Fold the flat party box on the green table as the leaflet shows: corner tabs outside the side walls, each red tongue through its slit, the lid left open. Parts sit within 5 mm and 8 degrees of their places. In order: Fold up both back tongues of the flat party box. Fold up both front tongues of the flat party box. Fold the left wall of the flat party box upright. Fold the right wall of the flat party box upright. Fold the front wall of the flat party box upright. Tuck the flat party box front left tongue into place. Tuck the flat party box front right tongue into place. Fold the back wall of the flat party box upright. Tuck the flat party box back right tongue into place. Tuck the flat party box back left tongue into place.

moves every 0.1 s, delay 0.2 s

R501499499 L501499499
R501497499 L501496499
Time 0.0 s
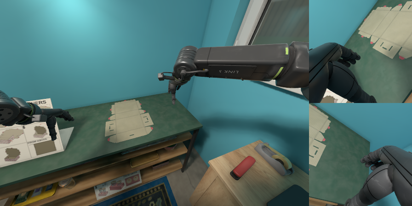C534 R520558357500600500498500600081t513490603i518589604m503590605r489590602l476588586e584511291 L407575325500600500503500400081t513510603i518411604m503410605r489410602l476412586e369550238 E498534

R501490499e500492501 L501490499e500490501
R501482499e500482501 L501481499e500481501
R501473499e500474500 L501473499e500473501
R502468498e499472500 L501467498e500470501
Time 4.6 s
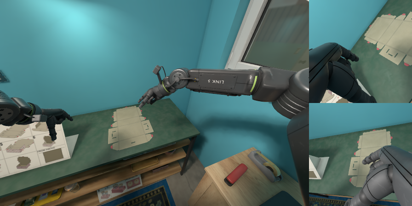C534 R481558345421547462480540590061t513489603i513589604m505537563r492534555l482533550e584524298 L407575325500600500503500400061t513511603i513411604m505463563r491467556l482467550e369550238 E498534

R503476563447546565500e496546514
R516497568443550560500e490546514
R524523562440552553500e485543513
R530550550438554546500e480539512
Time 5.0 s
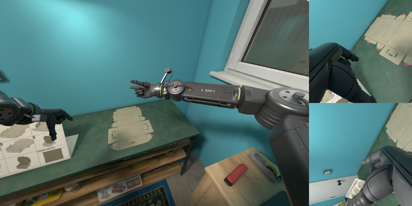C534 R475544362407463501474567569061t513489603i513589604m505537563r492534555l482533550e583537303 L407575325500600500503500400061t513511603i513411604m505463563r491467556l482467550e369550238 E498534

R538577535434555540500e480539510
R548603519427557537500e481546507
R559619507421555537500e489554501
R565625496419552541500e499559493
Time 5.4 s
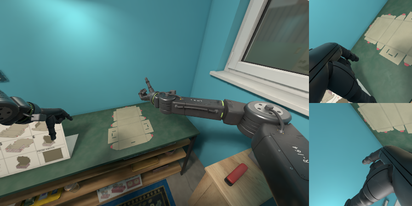C534 R490565383469463587459588523061t513489603i513589604m505537563r492534555l482533550e578554308 L407575325500600500503500400061t513511603i513411604m505463563r491467556l482467550e370550238 E498534

R565620486423548544500e507560486
R559608477428545546500e512557480
R550593469435542544500e513552477
R541576465442538540500e513545476
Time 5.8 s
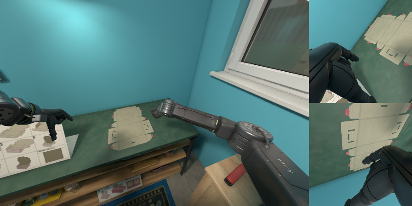C534 R510604382518539590425565487061t513489603i513589604m505537563r492534555l482533550e578570305 L407575325500600500503500400061t513511603i513411604m505463563r491467556l482467550e369550238 E498534

R533560464450534536500e512538476 L501499498
R527545467458529531500e511532478
R522533473466525526500e509525480
R517523479473519521500
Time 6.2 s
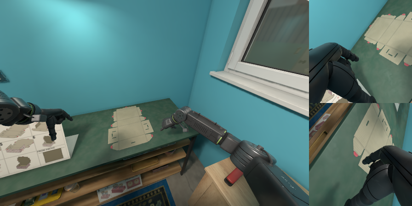C534 R523632369514592535401516499061t513489603i513589604m505537563r492534555l482533550e583586297 L407575325500600500503500400061t513511603i513411604m505463563r491467556l482467550e369550238 E498534

R513515485481514515500
R508509490489508509500
R504504495495504504500
hold
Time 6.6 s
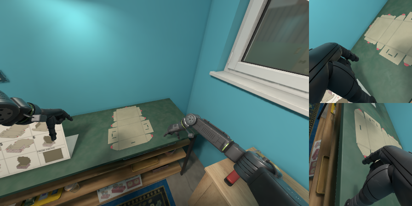C534 R528640361495600504402495520061t513489603i513589604m505537563r492534555l482533550e586593291 L407575325500600500503500400061t513511603i513411604m505463563r491467556l482467550e369550238 E498534

hold
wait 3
R501498498
hold
hold
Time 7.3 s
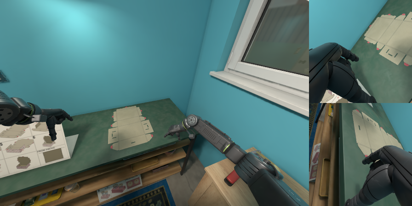C534 R528641361493600502403493522061t513489603i513589604m505537563r492534555l482533550e586594290 L407575325500600500503500400061t513511603i513411604m505463563r491467556l482467550e369550238 E498534

hold
hold
B503500502
B511499508
B521498515
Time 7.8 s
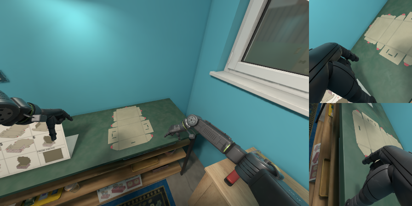C534 R528640360493600502403493522061t513489603i513589604m505537563r492534555l482533550e586594290 L407575325500600500503500400061t513511603i513411604m505463563r491467556l482467550e369550238 E498534

B531498522
B539498527
B546497532
B551497535
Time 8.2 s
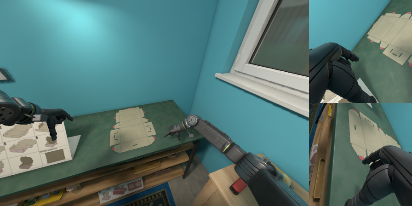C534 R528640361493600502403493522061t513489603i513589604m505537563r492534555l482533550e586594292 L407575325500600500503500400061t513511603i513411604m505463563r491467556l482467550e369550240 E498534

B553498538
B554498538
B553497537
B549497535
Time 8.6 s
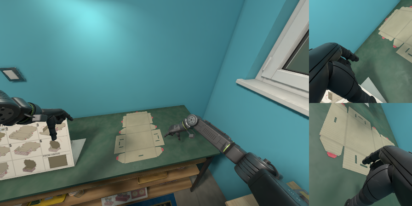C534 R528640360493600502403493522061t513489603i513589604m505537563r492534555l482533550e586594290 L407575325500600500503500400061t513511603i513411604m505463563r491467556l482467550e369550238 E498534

B544498531
B537498526
B529498521
B520498514
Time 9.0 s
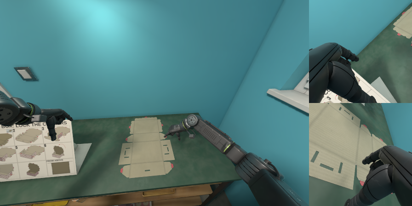C535 R528640360493600501403493522061t513489603i513589604m505537563r492534555l482533550e586594289 L407575324500600500503500400061t513511603i513411604m505463563r491467556l482467550e369550237 E498534

B510499507
hold
hold
hold
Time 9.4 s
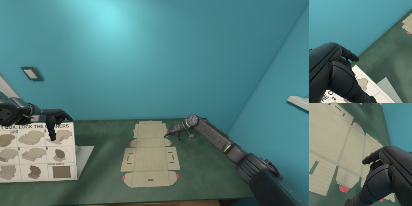C535 R528640359493600502403493522061t513489603i513589604m505537563r492534555l482533550e587594289 L407575324500600500503500400061t513511603i513411604m505463563r491467556l482467550e369550237 E498534

hold
hold
hold
hold
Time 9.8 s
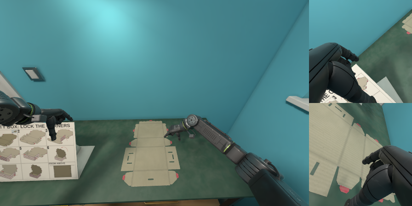C534 R528640360493600502403493522061t513489603i513589604m505537563r492534555l482533550e586594290 L407575325500600500503500400061t513511603i513411604m505463563r491467556l482467550e369550239 E498534

hold
E501512
E503537
E506563
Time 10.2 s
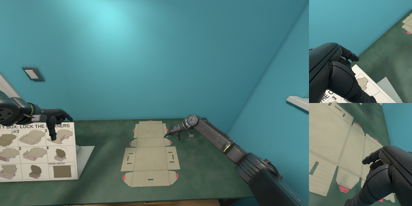C534 R528640360493600502403493522061t513489603i513589604m505537563r492534555l482533550e586594290 L407575325500600500503500400061t513511603i513411604m505463563r491467556l482467550e369550238 E498534

E507575
E506564
hold
hold
